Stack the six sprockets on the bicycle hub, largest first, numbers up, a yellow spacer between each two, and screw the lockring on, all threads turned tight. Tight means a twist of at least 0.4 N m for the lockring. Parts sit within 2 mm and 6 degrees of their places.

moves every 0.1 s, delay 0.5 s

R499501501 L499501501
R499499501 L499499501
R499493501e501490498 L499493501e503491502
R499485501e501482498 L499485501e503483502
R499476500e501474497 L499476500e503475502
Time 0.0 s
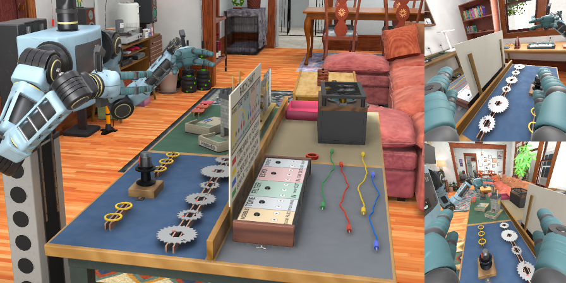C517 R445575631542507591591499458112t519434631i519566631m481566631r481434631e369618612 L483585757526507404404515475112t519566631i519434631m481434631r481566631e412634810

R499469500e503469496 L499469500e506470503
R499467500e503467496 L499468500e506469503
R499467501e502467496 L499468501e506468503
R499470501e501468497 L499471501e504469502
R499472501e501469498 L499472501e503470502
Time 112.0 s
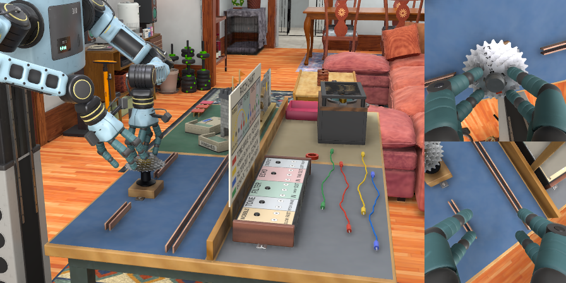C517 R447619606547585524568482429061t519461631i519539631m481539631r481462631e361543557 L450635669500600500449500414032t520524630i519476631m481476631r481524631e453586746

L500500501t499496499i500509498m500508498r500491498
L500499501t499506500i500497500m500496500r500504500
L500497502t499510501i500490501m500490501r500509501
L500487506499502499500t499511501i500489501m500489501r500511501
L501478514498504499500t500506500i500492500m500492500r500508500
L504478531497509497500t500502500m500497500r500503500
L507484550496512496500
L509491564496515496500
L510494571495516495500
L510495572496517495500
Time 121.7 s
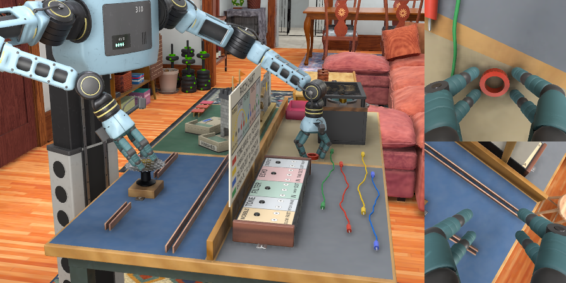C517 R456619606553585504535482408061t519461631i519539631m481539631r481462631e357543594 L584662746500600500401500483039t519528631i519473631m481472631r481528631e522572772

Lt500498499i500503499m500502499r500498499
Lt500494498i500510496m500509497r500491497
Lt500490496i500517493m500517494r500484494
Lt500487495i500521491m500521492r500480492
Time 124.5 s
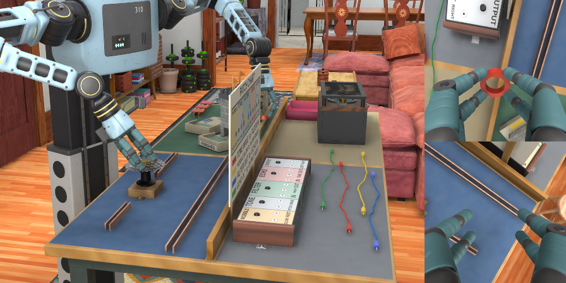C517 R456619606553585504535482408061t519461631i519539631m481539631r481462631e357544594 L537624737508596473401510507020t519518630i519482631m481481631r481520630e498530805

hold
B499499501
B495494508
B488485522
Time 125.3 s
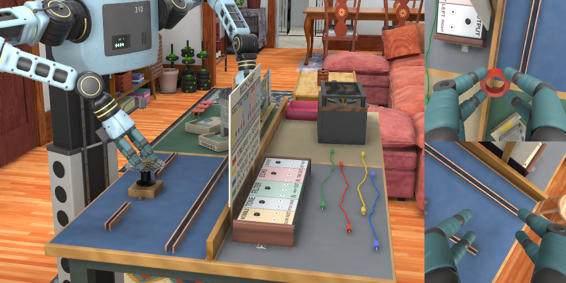C517 R456619606553585504535482408061t519461631i519539631m481539631r481462631e357544594 L530622736507595470401510508020t519518630i519482631m481481631r481520630e495526806

B462448569
B464450566
L502502502 B468456560
B474464549
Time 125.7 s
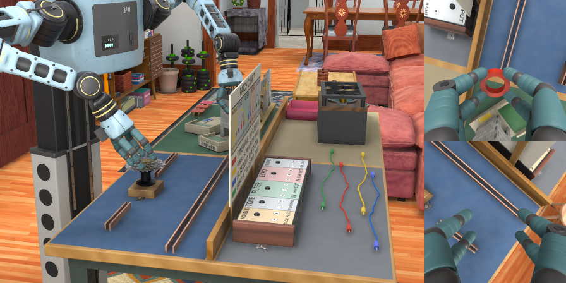C517 R453619607552585511548482414061t519461631i519539631m481539631r481462631e356543582 L508622747511595471401510495020t519518630i519482631m481481631r481520630e463526811

B481475535
B489487519
hold
hold
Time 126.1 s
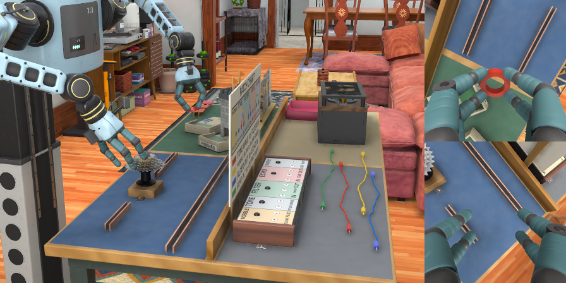C517 R447619607550585520562482423061t519461631i519539631m481539631r481462631e357544568 L479621754516595473403511478020t519518630i519482631m481481631r481520630e429526810

hold
hold
hold
L497500496500499500500
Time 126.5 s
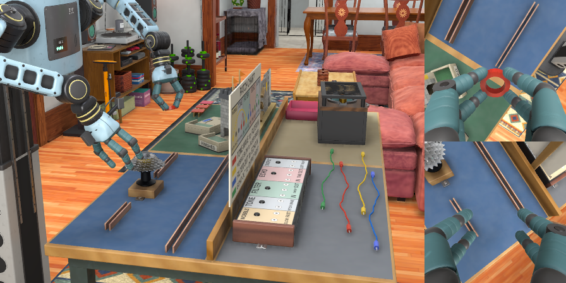C517 R445619606548584524568482429061t519461631i519539631m481539631r481462631e360544558 L463621755519595475405511470020t519518630i519482631m481481631r481520630e405526807

L496501487500495502500
L495503475500491504500
L493504460501485506500
L491504449501481507500
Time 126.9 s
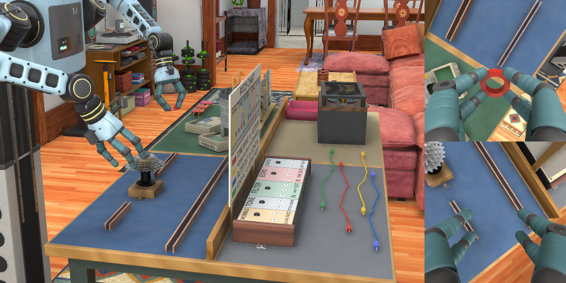C517 R446619607547585524568482429061t519461631i519539631m481539631r481462631e360544558 L465622756518595475405510470020t519518630i519482631m481481631r481520630e405526807

L490504443501478508500
L489503440501476508500i501518493m501519492r501481493
L489503439502476508500
L489503439502476507500
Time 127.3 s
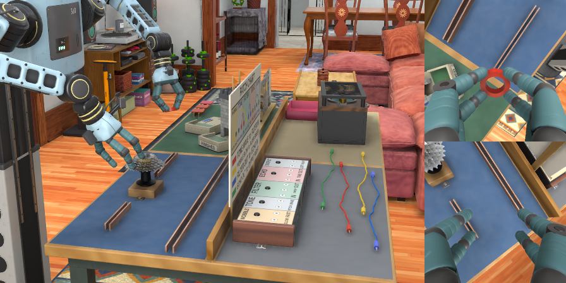C517 R446619607547585524568482429061t519461631i519539631m481539631r481462631e360544558 L464622750517596476408507463020t519518630i519482631m481481631r481520630e408529807

L489504439502476507500
L489504439502476506500i501518493m501519492r501481493e550561457
L488504439502476506500i501518493m501519492r501481493
L488503439503476506500i501518493m501519492r501481493
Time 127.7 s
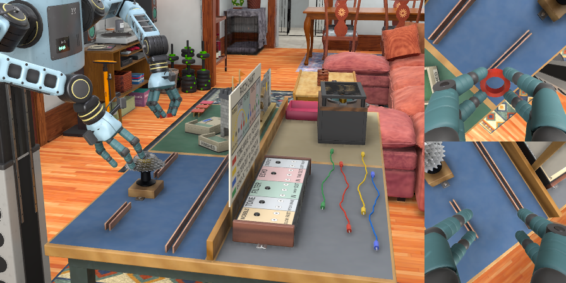C517 R446619607547585524568482429061t519461631i519539631m481539631r481462631e360544558 L461623734513597481417501444020t519518630i519482631m481481631r481520630e417540807

L488503438503476506500i501518493m501519492r501481493
L488504438503476506500i501518493m501519492r501481493
L488504439503476505500i501518493m501519492r501481493
L488504439503476505500i501518493m501519492r501481493
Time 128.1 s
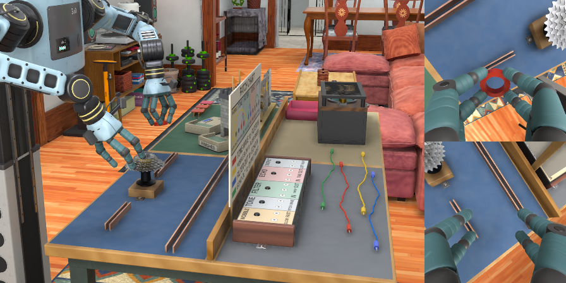C517 R446619607547585524568482429061t519461631i519539631m481539631r481462631e360544558 L458624715510599487435496424020t519518630i519482631m481481631r481520630e432561798

L488503439503475504500i501518493m501519492r501481493e519519427
L488504441504476504500i501518493m501519492r501481493e517509429
L490509450503479503500i501518493m501519492r501481493
L492514461503484502500i501518493m501519492r501481493
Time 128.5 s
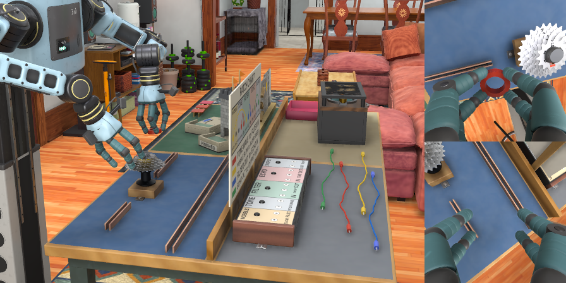C517 R446619607547585524568482429061t519461631i519539631m481539631r481462631e359544558 L455625696506600492457496410020t519518630i519482631m481481631r481520630e446577779

L495513477501489501500i501518493m501519492r501481493
Li501518493m501519492r501481493
Li501518493m501519492r501481493
Li501518493m501519492r501481493
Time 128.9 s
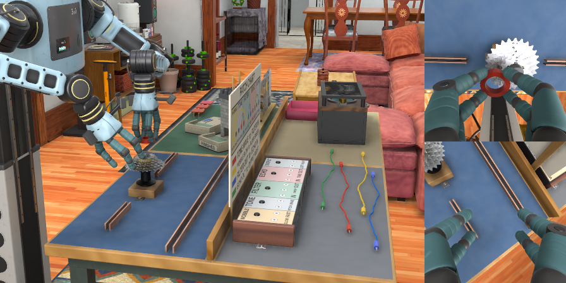C517 R446619607547585524568482429061t519461631i519539631m481539631r481462631e359543558 L451627675501600499485499401020t519518630i519482631m481481631r481520630e453585751

L499501501i502518493m501519492r501481493
Lt499493498i502512496m502513495r502487496
Li502512496m502513495r502487496
Li502512496m502513495r502487496
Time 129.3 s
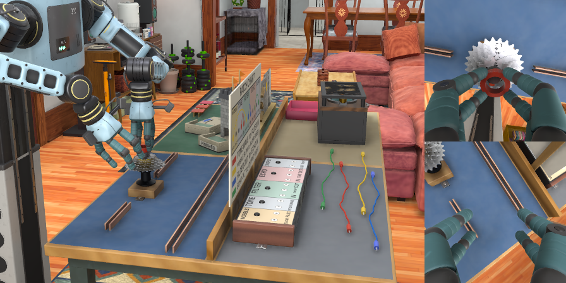C517 R446619607547585524568482429061t519461631i519539631m481539631r481462631e359543558 L450630669500600501494501400020t519518630i519482631m481481631r481520630e453586744

L500501502i502512496m502514495r502487495
Li502512496m502514495r502487495
Li502512496m502514495r502487495
Li502512496m502514495r502487495
L499501501i502512496m502514495r502487496
Li502512496m502514495r502487496
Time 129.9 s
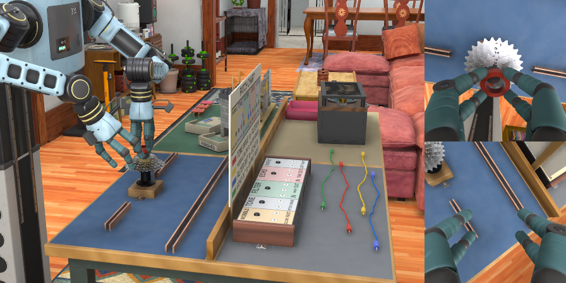C517 R446619607547585524568482429061t519461631i519539631m481539631r481462631e359543558 L450630669501600500495500400020t519518631i519482631m481480631r481520631e453587744

Li502512496m502514495r502487496
L499501501500488500500i502512496m502514495r502487496e504495499
L499501501500466500500i502512496m502514495r502487496e503497498
L500501501500444500500i502512496m502514495r502487496e504496498
L500501501500431500500t499492497i502513495m502515494r502486495e502498498
L500500500500426500500t499491497i502515495m502516494r502484494e501499498
L500500500500424500500t499489496i502517494m502518493r502482493e501498498
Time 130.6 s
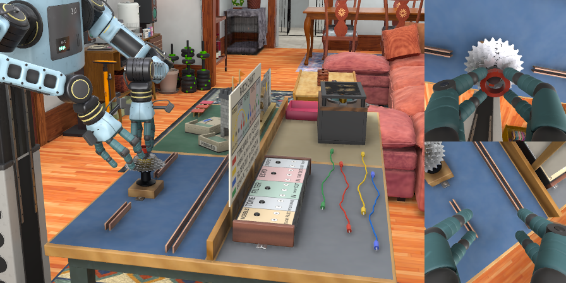C517 R446619607547585524568482429061t519461631i519539631m481539631r481462631e359543558 L450630669501600500496500400020t519518631i519482631m481480631r481520630e453586745

L500501501500424500500i502518493m502519492r502481493e500500498
L500501501500424500500i502518493m502519492r502481493e501498499
L500501501500424500500i502518493m502519492r502481493e501499499
L500500501500423499500i502518493m502519492r502481493e501499499
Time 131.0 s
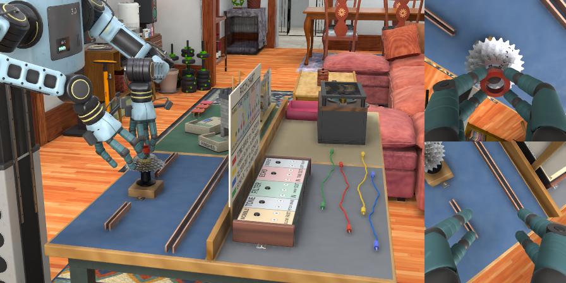C517 R446619607547585524568482429061t519461631i519539631m481539631r481462631e359544558 L450630669500600500558500418020t518518631i519482631m481481630r481520630e453586744

L500501502500423499500i502518493m502519492r502481493e502498500
L500501502500423499500i502517493m502519492r502481493
L500501502500424500500i502517493m502519492r502481493e494508499
L500501501499424500500i502517493m502519492r502481493
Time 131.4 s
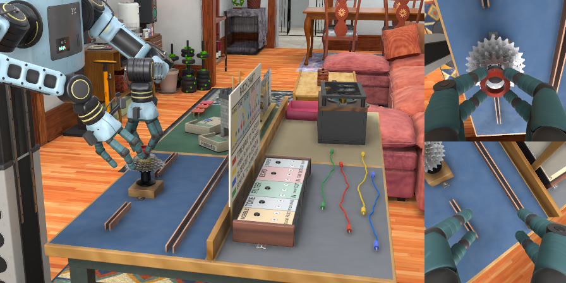C517 R446619607547585524568482429061t519461631i519539631m481539631r481462631e359543558 L450630668500600500599500487020t518518631i519482631m481481630r481520630e453586744

L499501502499436500500i502517493m502519492r502481493
L499501502500458500500i502517493m502519492r502481493
Li502517493m501519492r502481493
Li502517493m501519492r501481493
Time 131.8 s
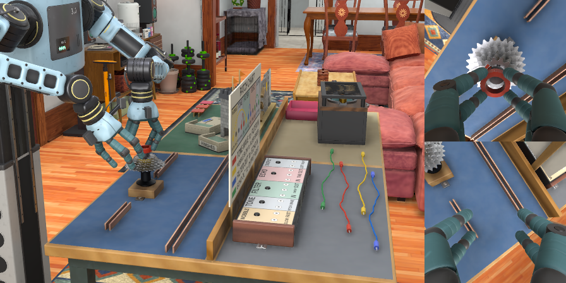C517 R446619607547585524568482429061t519461631i519539631m481539631r481462631e359543558 L450630669500600501576499565020t518518631i519482631m481481630r481520630e452587744

Lt500493498i502512497m502513496r502487496
Li502512497m502513496r502487496
Li502512496m502513496r502487496
L499504502499500499500i502513495m502513495r502487495
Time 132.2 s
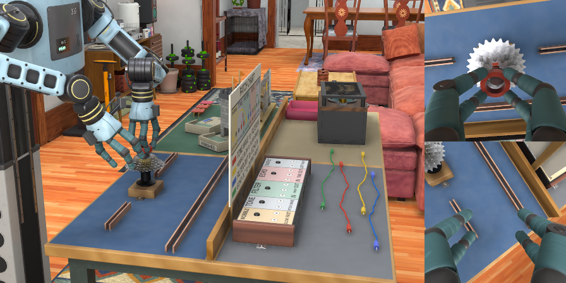C517 R446619607547585524568482429061t519461631i519539631m481539631r481462631e359544558 L450630669500600500532500595020t518518631i519482631m481481630r481520630e449591744

L499507502i502513495m502514495r502487495
L499510502i502512495m502514495r502487495
L499511502i502512496m502513496r502487496
L499509502i502512496m502513496r502487496
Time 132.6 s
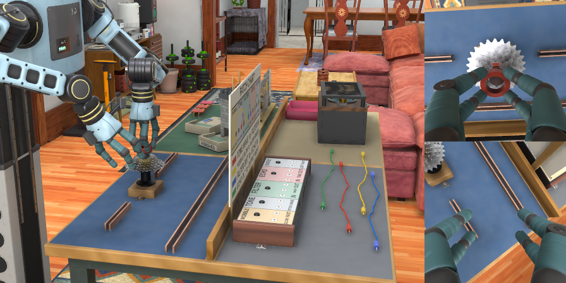C517 R446619607547585524568482429061t519461631i519539631m481539631r481462631e359544558 L450630669500600501529500596021t519518631i519482631m481480631r481520630e449591744

Li502512496m502513496r502487496
Li502512496m502513496r502486496
Lt499491497i502514495m502515495r502484495
Lt499489496i502515494m502517493r502482493
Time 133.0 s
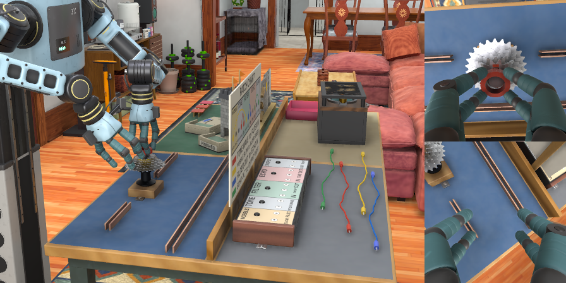C517 R446619607547585524568482429061t519461631i519539631m481539631r481462631e359544558 L450632669501600500529500596020t519518631i519482631m481481631r481520630e448592745

Lt499488496i502517493m502518493r502480493
L500502501500512500500t499482492i502526487m502528486r502471486
L500502501500534500500t499476489i501534481m501535480r501464480
L500502501500555500500t499476488i501534480m501535479r501463479
L500502501500569500500i501534480m501535479r501464479
L500502501500574500500t499477489i501534480m501535479r501464479
L499502500500576500500i501534480m501535479r501464479
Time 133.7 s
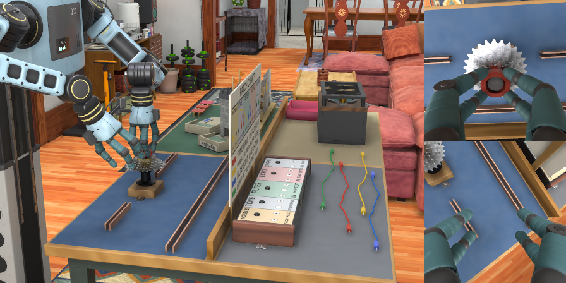C517 R446619607547585524568482429061t519461631i519539631m481539631r481462631e359544558 L450633669501600500529500596019t519518631i519483631m481481630r481520630e448592745

L499502500501576500500i501534480m501535479r501464479
L499501500501577500500i501534480m501535480r501464480
L499501500500577500500i502534480m501535480r501464480
L499501500500577500500i502534480m502535480r502464480
